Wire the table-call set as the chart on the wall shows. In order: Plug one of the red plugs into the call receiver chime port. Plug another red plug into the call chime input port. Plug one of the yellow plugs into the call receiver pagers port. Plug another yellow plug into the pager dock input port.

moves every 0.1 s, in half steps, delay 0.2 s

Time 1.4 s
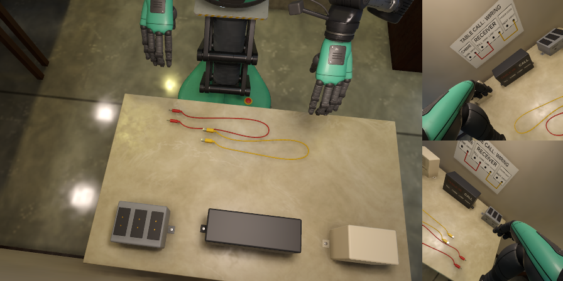C570 R466667379501600500491500400096t515488623i521606624m504606625r487607622l472604602e397653440 L554670347500600500509500600096t515512623i521394624m504394625r487393622l472396602e615667414

hold
R500506500e502512492 L500506500e497514493
R500520498e502538480 L500520498e491542482
R501538496502500500500e502562468 L499540496502500500500e487568473
R499550494e500572467 L499552494e487578471
R499556494e500576469 L499558496e489582473
R500550500e501570472 L500550500502500498500e489574473
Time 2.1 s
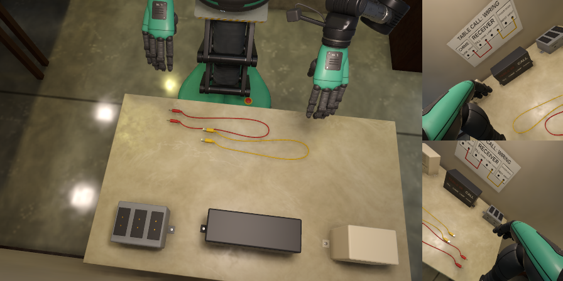C570 R466673379501600501491501400096t515488623i521606624m504606625r487607622l472604602e397661436 L554676347499600501509499600096t515512623i521394624m504394625r487393622l472396602e614675411

R502542502e501562474 L500542502e489568473
R502542502e503562472 L500542502e489568473
R500542502e504564470 L500542502500500500500e487570473
R500536502e504558470 L500534502e485566473
R501522504e508548471 L499522504498500500500e483556470
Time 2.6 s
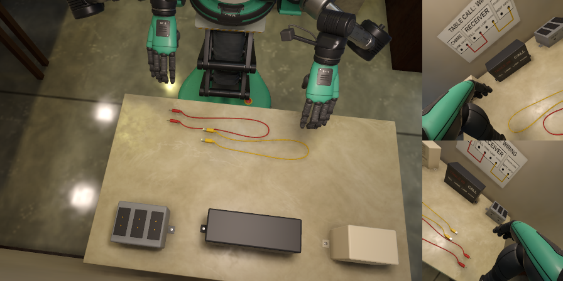C570 R466687378501600501491501400096t515488623i521606624m504606625r487607622l472604602e397680428 L554690346500600502509498600096t515512623i521394624m504394625r487393622l472396602e611696404

R501506506498500500500e509530475 L499506506e486532479
R501496504e509512485 L501496506
Re502498498
hold
hold
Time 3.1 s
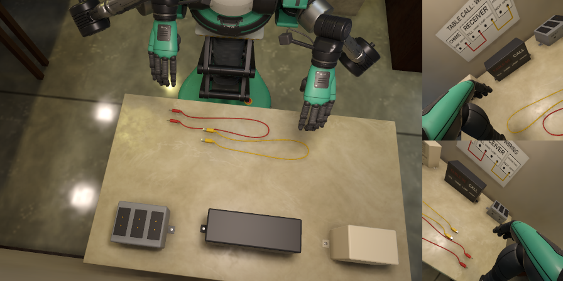C570 R466690379501600500491500400096t515488623i521606624m504606625r487607622l472604602e399690422 L554693347500600500509500600096t515512623i521394624m504394625r487393622l472396602e607707398

hold
Li499500500m500504500
L500500500i498500500m500524497r500516501l500505502
R500500502 Li496500500m501550480r500543492l502529507
Li495500500m502554456r502562465l506558491
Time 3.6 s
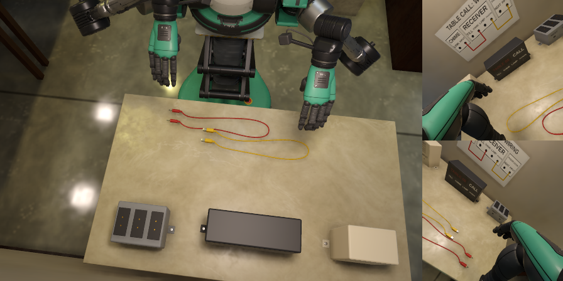C570 R466691379501600500491500400096t515488623i521606624m504606625r487607622l472604602e399690422 L554693347500600501509499600096t515512623i521394624m504397625r488394622l472396602e607707399

Lm502533457r503547448l507558463
Lm501512475l504531455
Lm500503493l501507471
Lm500501495l500499488
Lr500499496l501500495
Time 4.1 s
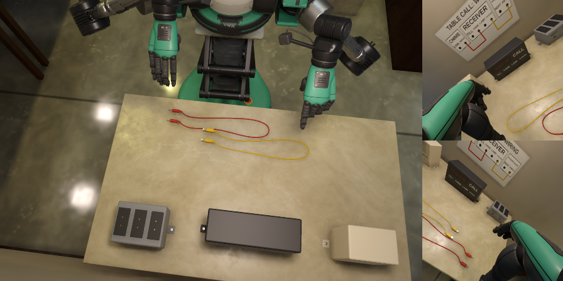C570 R466691379501600500491500400096t515488623i521606624m504606625r487607622l472604602e399690422 L554693347500600501509499600071t515512623i515396624m506456579r490460572l478462568e607707398

Le514484511
Lr500500498e528468522
Lr500500499l500500499e535460529
L500498500e533458531
Le527458530
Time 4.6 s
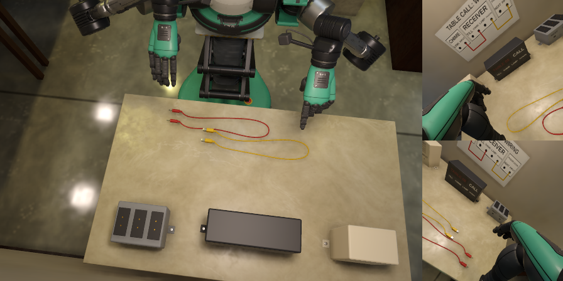C570 R466691379501600500491500400096t515488623i521606624m504606625r487607622l472604602e399690422 L554694347500600501509499600071t515512623i515396624m506456575r490460567l479461560e610704401

Le523460529
Le521462528
Le519464530
Le515468527
Le512474521
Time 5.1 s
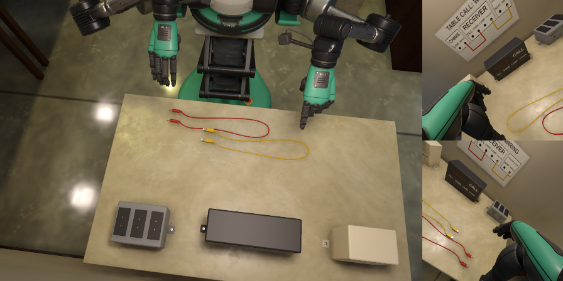C570 R466691379501600500491500400096t515488623i521606624m504606625r487607622l472604602e399690422 L554693347500600501509499600071t515512623i515396624m506456575r490460566l479461560e617692408

Le510478520
Le511478518
Le510476520
Le510476520
Le510476520
Le510476520
L498500502t500497501i500503501
L491504504500500502500t500491501i500509501
R498500500e494490511 L478512508499500504500t500489501i500512501
R496502497e489490516 L456526516499502506500t500488500
R493502497e489496514 L437536522498502508500t500490497i500504498
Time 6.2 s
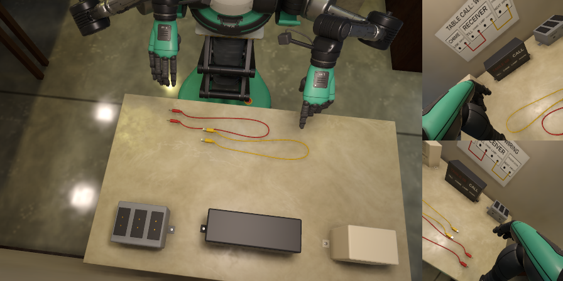C570 R466691379501600500491500400096t515488623i521606624m504606625r487607622l472604602e399690422 L553694347500600501509499600065t515509624i515401626m506456575r490460566l479461560e618691409

R491504494498498500500e489500514 L424546526498502510500t500489491i500506490
R489502492e489498516 L415548528498502512500t500488483i500510484
R487504491498498498500e486500520 L413548530497502514500t501491486i501510484
R486506489497498495500e484502521 L415550530499502514500t500490491i501510491
R482508488 L415552530500502512500t501490497i501511497
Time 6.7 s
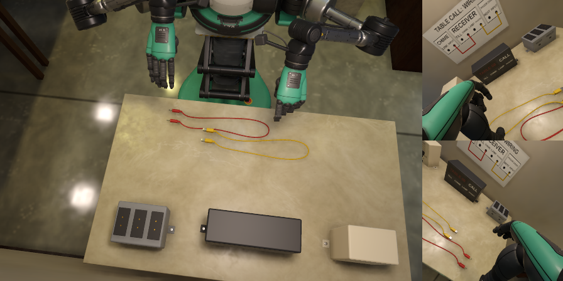C570 R464692378501600499492499400096t515488623i521606624m504606625r487607622l472604602e396689426 L536704353492600499511502599036t516488616i515417617m506456575r490460566l479461560e615693406

R480508486496498497500 L413550530498502512500t501494499i501507499
R481510484496498497500 L413550530498502512500i501506500
R479510484496498497500 L413550530497502514500e457514469
R479510484495498495500 L415550528497502514500e455514471
R479510484495498495500 L415550530500502512500t500497500e449518470
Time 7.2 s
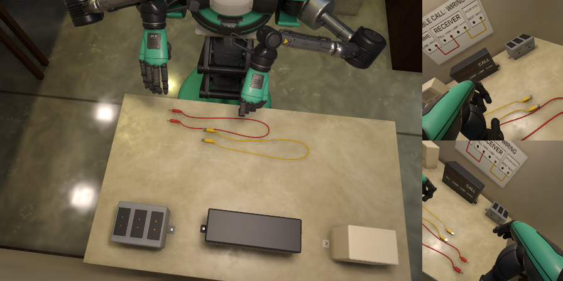C570 R459694374504600497494497400096t515488623i521606624m504606625r487607622l472604602e392691431 L512718361480598498512505599018t517477607i517431608m506456574r490460566l479461560e606698398

R479510484496498497500 L415552530500502512500e443524471
R478510486496498497500 L413550530497502514500t500497500e438526472
R482510486496498497500 L415552530498502512500t500500499i500502499e438528474
R486506487496498497500 L417552529498502512500t500498499i501505498m500500498r500500498l500499498e433530479
R486504489 L424550526498502512500t500500499i500501499m500500499r500500499l500499500e438532486
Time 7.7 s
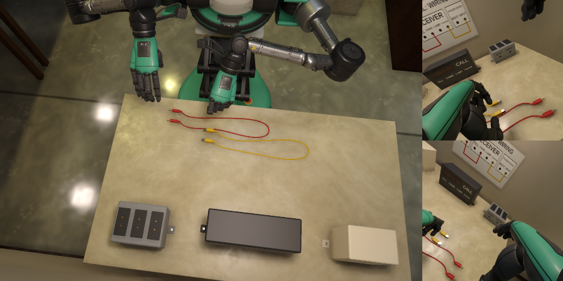C570 R454697369508599494495494400096t515488623i521606624m504606625r487607622l472604602e389695436 L488732369469595497513508599014t517474607i517433608m506456574r490460566l479461560e591703389

R489506494498498498500 L434552524498502512500t500499500i499499500m500500501l500500501e447532490
R491504494 L454550518498502510500m500500501r500500501
R493504495 L474548509499502506500i500499501
R497500495498500500500 L489534502499500504500
L500522502
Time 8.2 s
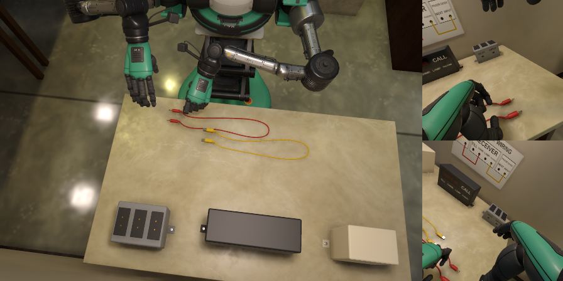C570 R450698366510599492497492400096t515488623i521606624m504606625r487607622l472604602e387697439 L468746376460592496514510598012t517473606i517434607m506456574r490460566l479461560e576711385

R500500502
L502502500
R500500500
hold
L496500499
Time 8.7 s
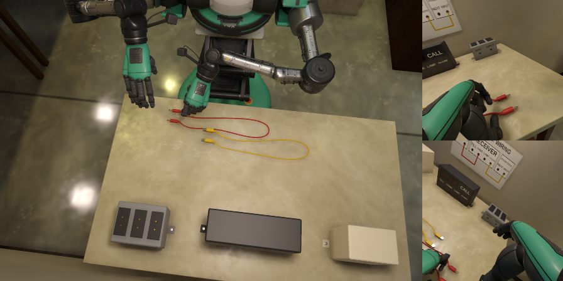C570 R449699366510599491497491400096t515488623i521606624m504606625r487607622l472604602e387697440 L467751376458591496514511598012t517473606i518434608m506456574r490460566l479461560e575715386

L483502503
L471508505
L467516504
L471522505e471506501
L483520503e484504501
L496514501
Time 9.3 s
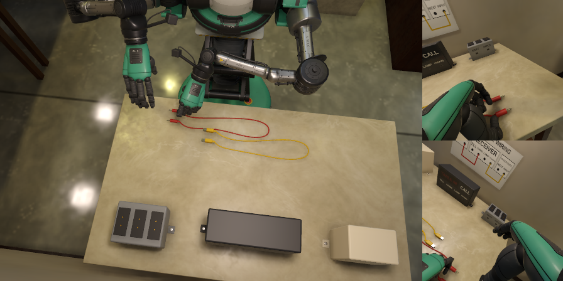C570 R449699365510599491497491400096t515488623i521606624m504606625r487607622l472604602e387697440 L462753377459591496514511598012t517473606i518434608m506456574r490460566l479461560e569716385

hold
L500500500
hold
hold
hold
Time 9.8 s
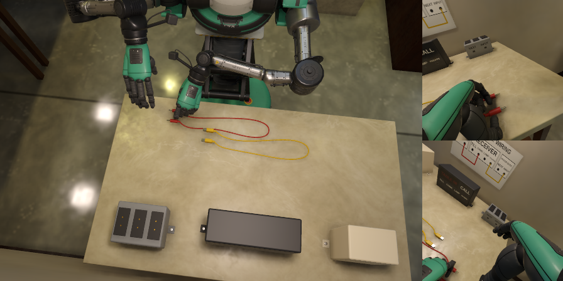C570 R450699365510599491497491400096t515488623i521606624m504606625r487607622l472604602e387697440 L460757377458591496514511598012t517473606i518434608m506456574r490460566l479461560e567717385

hold
L500502500
L500506502
L500508502
L500508500
L500508500
L500508500
L500510500
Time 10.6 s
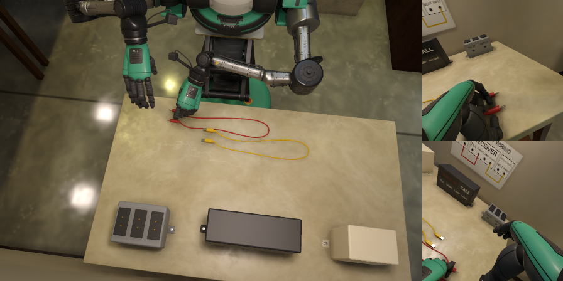C570 R450699365510599491497491400096t515488623i521606624m504606625r487607622l472604602e387697440 L459758377458591496514511598012t517473606i518434608m506456574r490460566l479461560e567718386

L500510500
L500508500
L500498500
Lt500501502
hold
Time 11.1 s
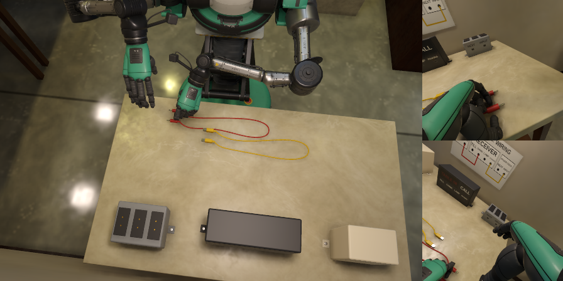C570 R450699366510599491497491400096t515488623i521606624m504606625r487607622l472604602e387697440 L459760377458591496514511598012t517472605i518434608m506456574r490460566l479461560e567719386

hold
hold
hold
Lt500495500i500505500
hold
Li501505500
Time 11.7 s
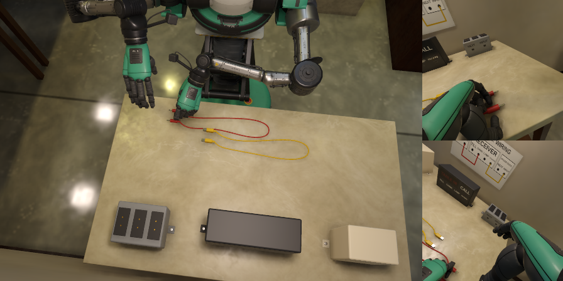C570 R450699365510599491497491400096t515488623i521606624m504606625r487607622l472604602e387697440 L459760377458591496514511598012t517472607i518434608m506456574r490460566l479461560e567719386

Li501505500
Lt500499500i501505500
Lt500498500i500505500
Lt500497500i500505500
Lt500496500i500501500
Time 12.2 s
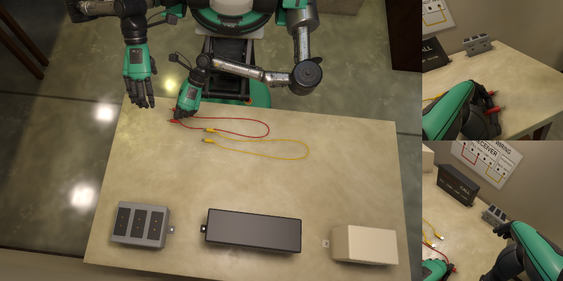C570 R450699365510599491497491400096t515488623i521606624m504606625r487607622l472604602e387697440 L459760377458591496514511598002t518467607i519442608m506456574r490460566l479461560e567719386

Lt500500498i500502498l500500499
L500502500t500497497i501504497m500500498r500500498l500500498
L500502500t501496496i502507496m500500497r500500497l501500497
Li501506497m500500497
Lt501494498i501506497m500500497r500500497l501499497
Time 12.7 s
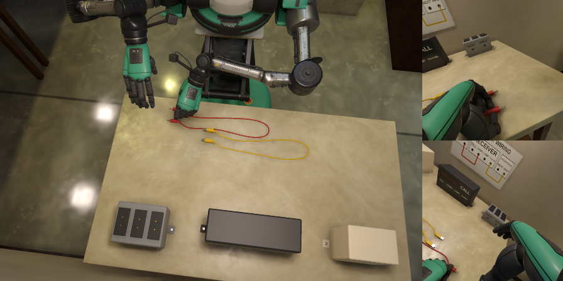C570 R450699365510599491497491400096t515488623i521606624m504606625r487607622l472604602e387697440 L459760377458591496514511598001t517466606i519444608m506456573r490460565l478461559e567719386

Lm500500497r500500497
L500502500t500495498m500500497r500500497l500500498
Lm500500497r500500497l500500498
hold
Lm500500497r500499497l500499498
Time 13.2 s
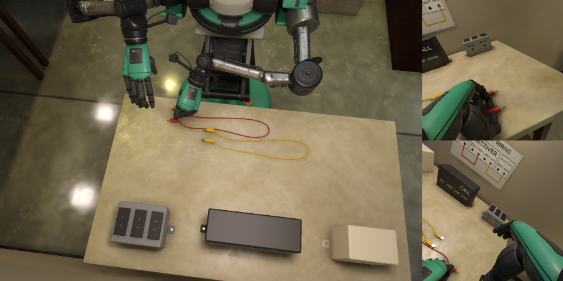C570 R450699365510599491497491400096t515488623i521606624m504606625r487607622l472604602e387697440 L459760377458591496514511598000t518466606i519444608m506456568r491460560l479460555e567719386

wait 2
L500496500t501491496i502510495m500499498r499499499l500499499
L498488500t501486493i502514492
L498470502r499499499l500499499
L500452502t501484491i500515490r500498499
L500436502e499470496
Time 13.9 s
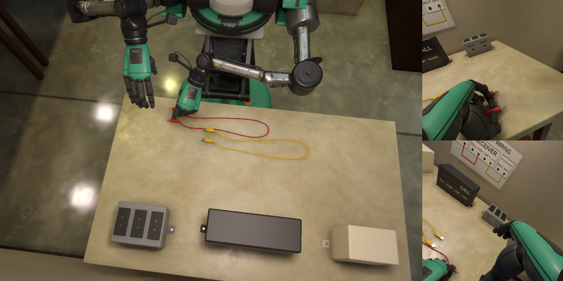C570 R450699365510599491497491400096t515488623i521606624m504606625r487607622l472604602e387697440 L459759377458591496514511598001t518466606i522444608m506455563r490459557l478459552e567719386

L500430500t501489494i501512493l500500499e497464495
L500442500t501493497i501508496m500499499e496472497
L500462500i501508495e498482498
L500480500
hold
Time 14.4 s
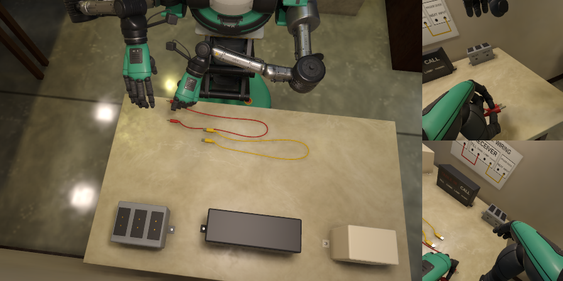C570 R450699365510599491497491400096t515488623i521606624m504606625r487607622l472604602e387697440 L459744377458591496514511598001t517466607i520445609m506455563r490457556l478458551e566712385

hold
hold
B502502500
B508508498
B517516497
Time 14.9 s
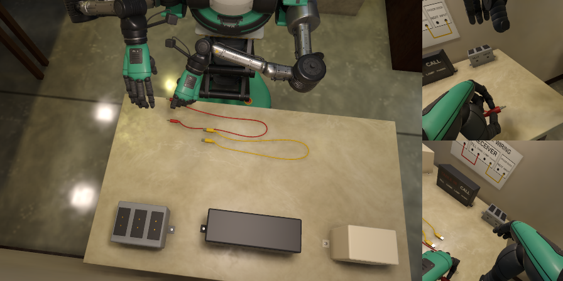C570 R450699365510599491497491400096t515488623i521606624m504606625r487607622l472604602e387697440 L459741377458591496514511598001t518466607i520445609m506454562r490457556l478458551e566711385

B524522496
B528526495
B529527495
B526524495
B520518496
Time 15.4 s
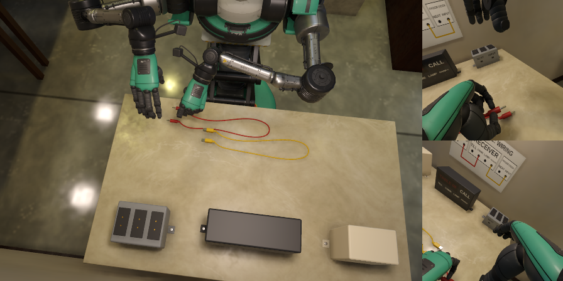C570 R456699355510599491496491400096t515488623i521606624m504606625r487607622l472604602e395697431 L466742367458591496515511598001t518466607i520445609m506454562r490457556l478458551e573711374

B512511498
hold
hold
hold
hold
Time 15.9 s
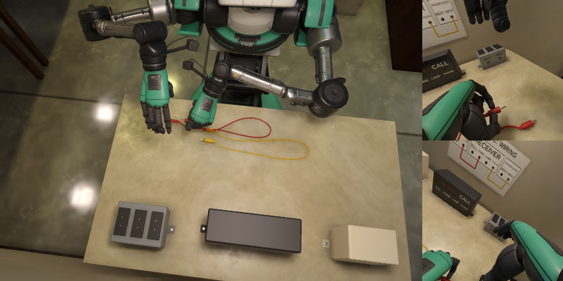C570 R463699346510599491495492400096t515488623i521606624m504606625r487607622l472604602e401697422 L472742358458591497516510598001t518466607i520445609m506454562r490457556l478458551e579711363

hold
R500502498500500498500 L510500492502494500500
R496504497501500494500 L518500483504486503500
R494510491502500488500 L535504468507474505500
R493516482503502482500 L552506451509462508500t502492496
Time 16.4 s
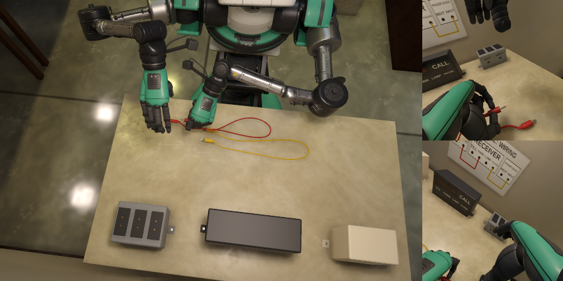C570 R462699346510599491495491401096t515488623i521606624m504606625r487607622l472604602e401697422 L473742357458591497514510598001t518466607i520445609m506454562r490457556l478458551e580711363

R490524476505502474500 L567508436511452508500e538510503
R488530469504502468500 L575510429514448511500t502491496i501508495e538508505
R486534467505502464500 L575508427514446511500t502490495i501510494e536510505
R484538464508502461500 L575508429515444509500i501509495e529512506
R483540460508502459500 L575508427515444509500i501510494e523512506
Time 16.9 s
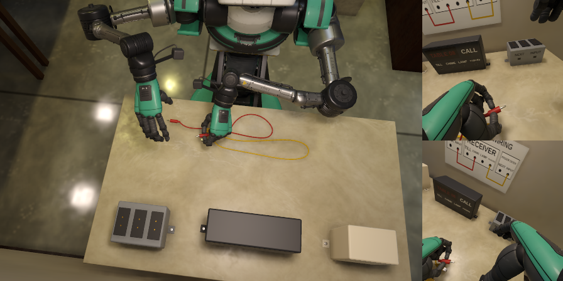C570 R461704341529595494492496400096t515488623i521606624m504606625r487607622l472604602e400701426 L487743343454588489477500597001t518466607i520445609m506454562r490457556l478458551e588714364

R485542460506502458500 L573508426512446510500t502488494i502511493e521510506
R485544462506504458500 L575510429512446510500t502489495i501510494e518508503
R485542462508504459500 L575508429515444509500t502491495i502508495e512506502
R485542460508502459500 L573508426514444511500t501492496i501507496e506504503
R487542461508502459500 L573508428512446510500t501491495i502508495e502502502
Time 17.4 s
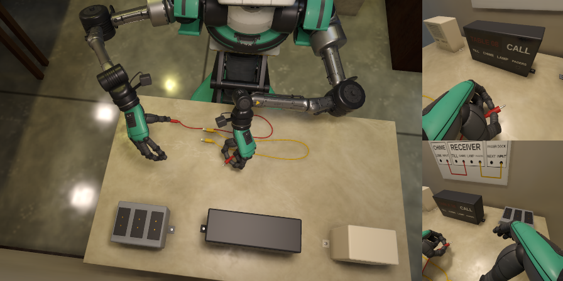C570 R458715331563578500491507401096t515488623i521606624m504606625r487607622l472604602e399706429 L508746323454586476433484573001t518466607i519445608m506454562r490457556l478458551e595717366

R486542465508504461500 L570510430513446509500t501492496i501507496e496502499
R490538468507504465500 L564512431513450509500e489500496
R491532472504502470500 L549512436511458508500t501491495i501508495
R494524478503502476500 L533514447507468505500t501489494i502509494
R494516487503502484500 L515512464504480503500t501488494i502510494
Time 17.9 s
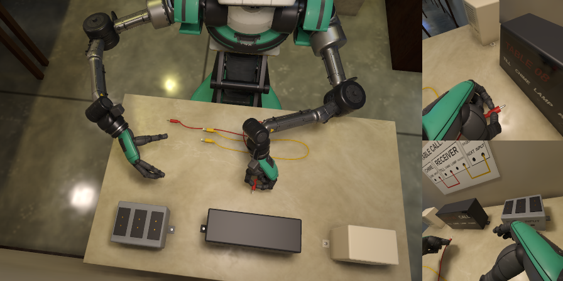C570 R455725321587549503494517402096t515488623i521606624m504606625r487607622l472604602e400713426 L527749302461586466409470528001t519466607i519445608m506454562r490457556l478458551e595718366

R497510493502502490500 L504508478502490502500t501486493i502512493
R498504498 Lt501488493i502511493
L500502498t501492496i501507496
L500500500498500500500i498508495
hold
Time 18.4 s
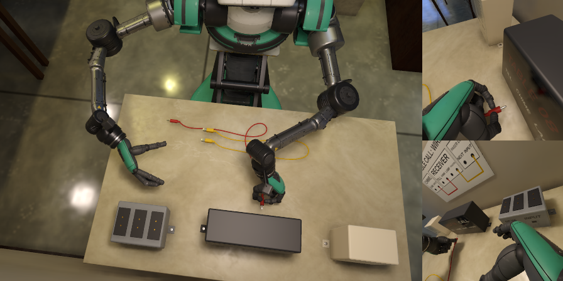C570 R454729317593536503495520402096t515488623i521606624m504606625r487607622l472604602e401717424 L532752293464586464407465511001t518466607i522445609m506454562r490457556l478458551e590718365

hold
hold
hold
hold
R500498502
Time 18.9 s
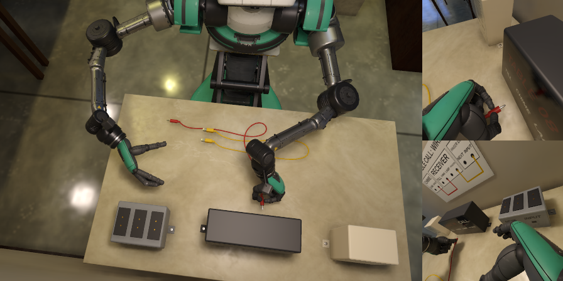C570 R454729317593537503495520402096t515488623i521606624m504606625r487607622l472604602e401717424 L532752293464586463407466511001t518466607i519445609m506454562r490457556l478458551e590718365

hold
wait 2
L497498493502506500500
L497496485504512499500
L496496479504514499500
L494498477502514498500
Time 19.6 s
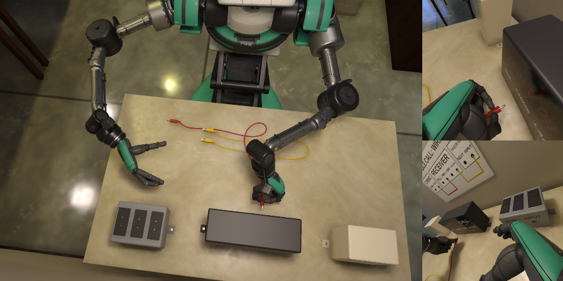C570 R454729317593537503495520402096t515488623i521606624m504606625r487607622l472604602e401717424 L531752292463586464407465512002t518466607i519445609m506454562r490457556l478458551e590718365

L496498481
L498498489500502500500
hold
L500498500
hold
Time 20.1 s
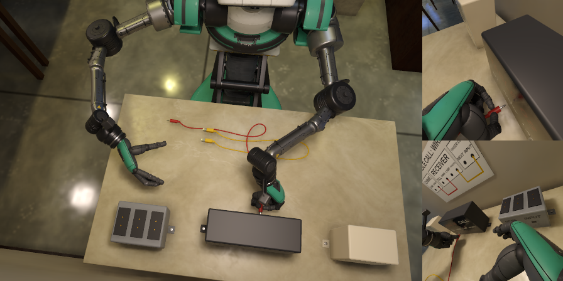C570 R454729317593537503495520402096t515488623i521606624m504606625r487607622l472604602e401717424 L530751288461587470408466520002t518466607i519445609m506454562r490457556l478458551e587716364

hold
L500500498
L499500494
L500498490500500502500
L500498490
L499500494
L499500494
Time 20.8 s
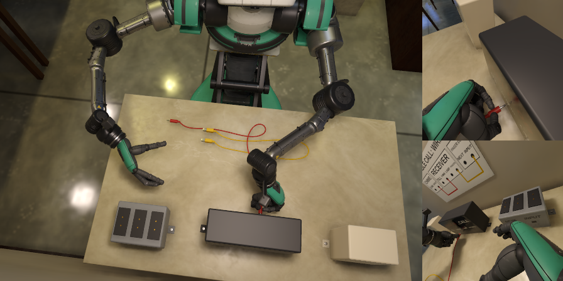C570 R454729317593537503495520402096t515488623i521606624m504606625r487607622l472604602e401717424 L530751286461587469408465520002t518466607i519445609m506454562r490457556l478458551e586716364

L499498494
hold
Lt501491495
Lt501489494i502509494
Lt501487493i502511493
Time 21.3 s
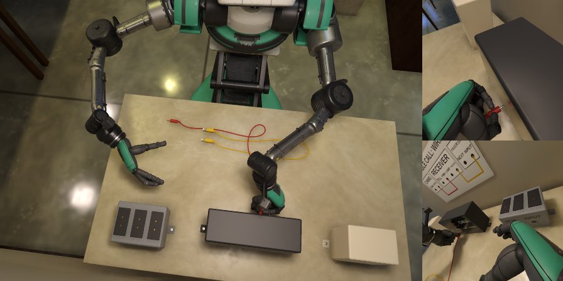C570 R454728317593537503495520402096t515488623i521606624m504606625r487607622l472604602e401717424 L530751285461587469408465520002t518466607i519445609m506454562r490457556l478458551e585715364

Lt501484491i503514491m500501501
L497498493t502478486i503520485l501500501
L494494491500502500500t503478485i501521483
L494496489t505477485i504522483
L495498485
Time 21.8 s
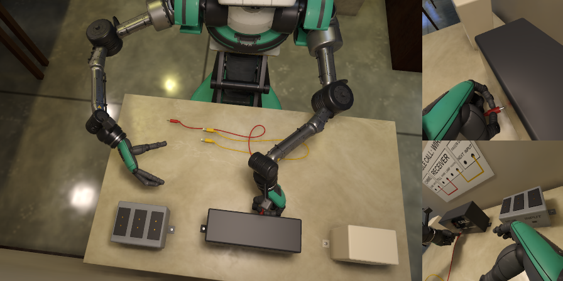C570 R455728317593537503495520402096t515488623i521606624m504606625r487607622l472604602e401717424 L530751284461587469408465519001t516465607i520444609m506455563r490457556l478458551e584715364

L494498487t505477484
R500500498 L495498485
L493498482
L493498484
L494496487
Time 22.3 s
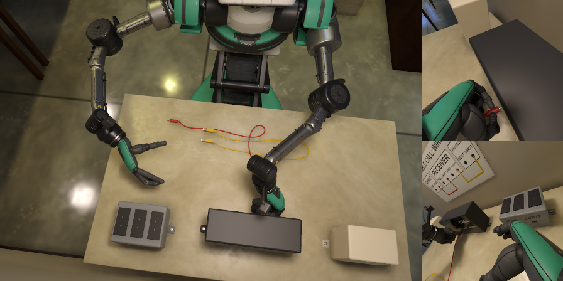C570 R454728317593537503495520402096t515488623i521606624m504606625r487607622l472604602e401717424 L529751282461587470408465520000t516465607i518444609m506455563r490457556l478458551e581714364

hold
hold
L498498498t503488494i503513493
L498500500t500501500i500501500
L498500502i500499500
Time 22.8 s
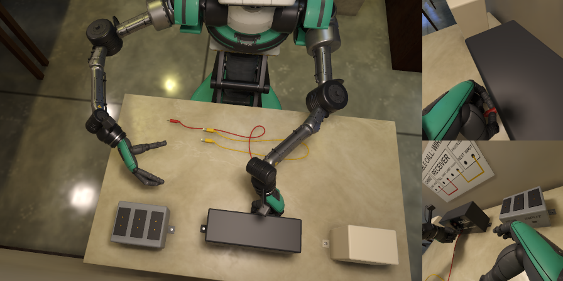C570 R454728317593537503495520402096t515488623i521606624m504606625r487607622l472604602e401717424 L529751281461587470408465519000t515464606i518444609m506455563r490457556l478458551e580714364

Lt500502500i500498500
L502494502t500502500i500498500
L505486505t500503501i500497500
L511470508t501508501i499491499m500501504r500502503l500502502
L514458511i499492498m500501507r500501503l500501503e520480500
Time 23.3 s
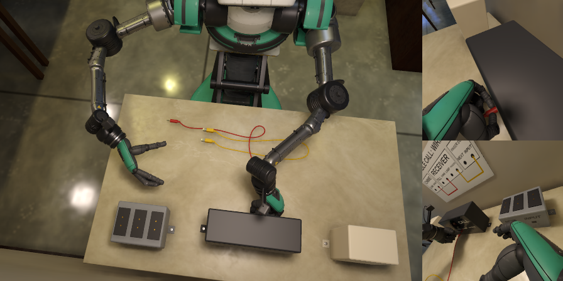C570 R454729317593537503495520402096t515488623i521606624m504606625r487607622l472604602e401717424 L529751281461587470408465520003t515466607i518442610m506455563r490457556l478458551e581714363

L511448516498504500500t501503499m500501507r500502506l500502506e523474498
L504444521498508498500t501500499m500500506
L485454534496514497500m500500504r500500504l500500503
L467472547494522497500m500500503r500500502l501500502
L452492560493530495500r500500502
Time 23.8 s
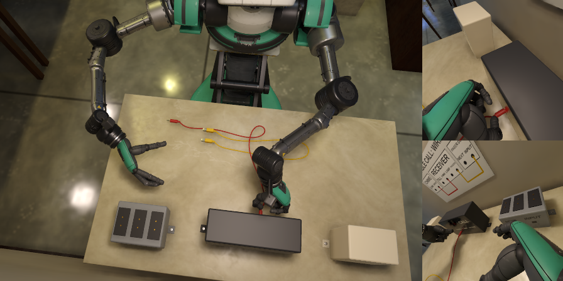C570 R454728317593537503495520402096t515488623i521606624m504606625r487607622l472604602e401717424 L531739285460587470409466523013t516473607i517433608m506457571r490459562l478461557e586709364

L442502570493536495500
L437506575491538494500r500500502l500500501
L437508575491538494500r500501501e510508502
L437508575491538494500
L437506575493538495500
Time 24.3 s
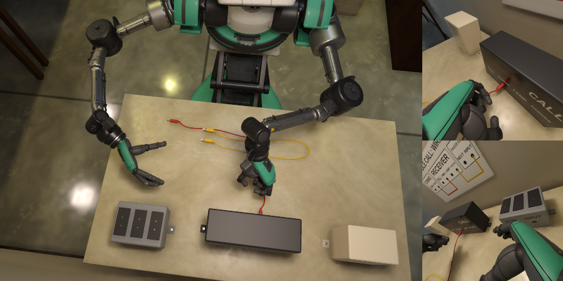C570 R454729317593537503495520402096t515488623i521606624m504606625r487607622l472604602e401717424 L518737302457587475418473550013t517473606i517433608m506457574r490459565l479461559e591712364

L436506577493538495500
L437508575491540494500
L435508575491538496500e484500499
L435506575491538494500
L437504575491538494500
